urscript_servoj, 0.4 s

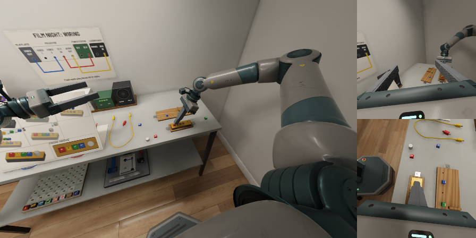R joints 107 57 -125 107 -63 45 -47, 581 -248 47, 8 50 -86, 99 -16 0, 0. L joints 48 37 -26 104 -78 51 -30, 678 101 299, 35 -93 -7, -93 -36 3, 128. Torso joints 619. Camera 126 -36 549, 65 -32 -69, -44 -90 0
servoj([1.8742, 0.9924, -2.1732, 1.8741, -1.1033, 0.7832, -0.8229]) # right
rq_move(255) # right
servoj([0.8450, 0.6507, -0.4461, 1.8223, -1.3543, 0.8930, -0.5259]) # left
rq_move(0) # left
set_torso([0.619])

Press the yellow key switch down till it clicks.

servoj([1.8872, 0.9868, -2.1670, 1.8616, -1.0976, 0.8116, -0.8200]) # right
rq_move(209) # right
servoj([0.8475, 0.6504, -0.4466, 1.8210, -1.3543, 0.8939, -0.5242]) # left
set_torso([0.618])
